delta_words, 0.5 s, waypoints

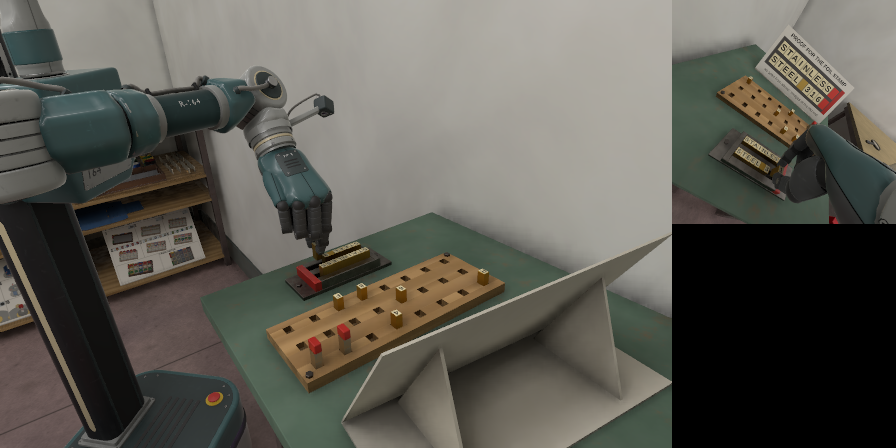R -55 296 566, 1 100 0, 52 -1 -86, 0, tips 15 35 124, 16 57 126, 7 43 67, -10 41 60, -21 40 54. Camera 353, -4 43 90, 100 9 0

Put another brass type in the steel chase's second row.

R down 8 tipaway 0 close 1t501506498i501494498m500500500r500500500l500500500
